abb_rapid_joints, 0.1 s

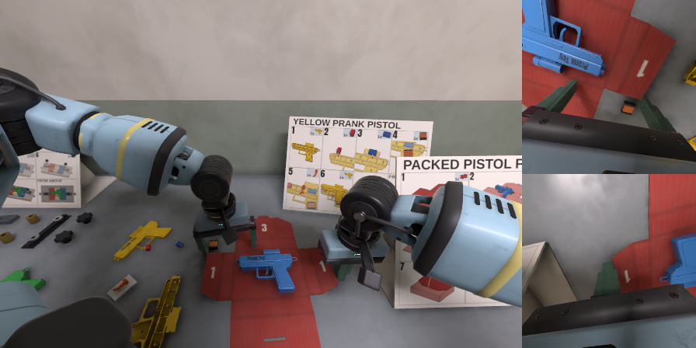R joints 125 11 -95 88 -88 86 -135, 512 7 820, 0 0 -100, -53 85 0, 0. L joints -19 130 41 123 101 -60 98, 448 260 823, 3 -5 -100, -62 78 -6, 110. Torso joints 308. Base. Camera 223 44 1230, 74 41 -53, 49 -87 0
T_ROB_R: MoveAbsJ [125.4,10.9,-94.6,87.8,-88.0,85.6,-135.3], vmax, fine, tool0;
T_ROB_R: g_MoveTo 0.0;
T_ROB_L: MoveAbsJ [-18.7,129.7,41.4,122.6,101.3,-59.9,98.1], vmax, fine, tool0;
T_ROB_L: g_MoveTo 110.0;
Set_torso [307.5];
Set_base [0.0,0.0,0.0];

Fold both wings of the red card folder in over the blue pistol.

T_ROB_R: MoveAbsJ [126.4,10.2,-93.7,88.0,-87.0,86.6,-134.4], vmax, fine, tool0;
T_ROB_R: g_MoveTo 0.1;
T_ROB_L: MoveAbsJ [-17.8,130.9,42.7,121.9,103.6,-61.0,96.9], vmax, fine, tool0;
Set_base [-0.1,-0.1,0.0];
